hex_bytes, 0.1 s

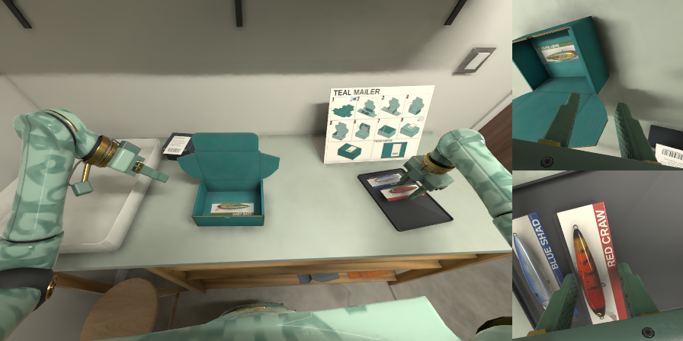R 535 502 350, 0 100 0, 17 0 -98, 46. L -273 369 303, 48 85 19, -80 34 49, 40. Base. Head -6 49. Camera 549, 0 75 66, 100 0 0

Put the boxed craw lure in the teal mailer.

7207F971980380581E9D0800800800800800800A25800800800800800
